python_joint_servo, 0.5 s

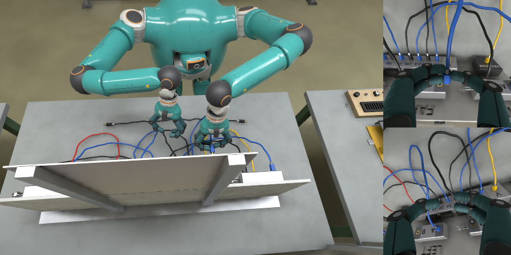R joints 103 52 -56 110 80 -107 5, 501 -114 194, 33 -10 -94, 31 95 1, 24, tips 0 -21 129, 12 20 130, -12 20 131. L joints 135 45 -98 83 106 -76 -28, 573 40 222, 29 -1 -96, 2 100 0, 9, tips 0 14 129, 12 -10 130, -12 -14 131. Torso joints 439. Base. Camera 836 -70 931, -43 6 -90, 7 100 3
right.servo_j([1.804, 0.913, -0.975, 1.920, 1.390, -1.868, 0.082])
right.gripper.move(0.024)
right.move_thumb(0.000, -0.021, 0.129)
right.move_index(0.012, 0.020, 0.130)
right.move_middle(-0.012, 0.020, 0.131)
left.servo_j([2.353, 0.784, -1.705, 1.452, 1.856, -1.319, -0.481])
left.gripper.move(0.009)
left.move_thumb(0.000, 0.014, 0.129)
left.move_index(0.012, -0.010, 0.130)
left.move_middle(-0.012, -0.014, 0.131)
torso.move(0.439)
base.move(0.000, 0.000, 0.000)

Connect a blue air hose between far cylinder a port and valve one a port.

right.servo_j([1.850, 1.011, -1.072, 2.015, 1.450, -1.782, 0.165])
right.move_thumb(0.000, -0.022, 0.130)
right.move_index(0.012, 0.020, 0.131)
left.servo_j([2.288, 0.672, -1.719, 1.309, 1.834, -1.279, -0.519])
left.gripper.move(0.000)
left.move_thumb(0.000, 0.000, 0.120)
left.move_index(0.012, -0.001, 0.125)
left.move_middle(-0.012, 0.000, 0.124)
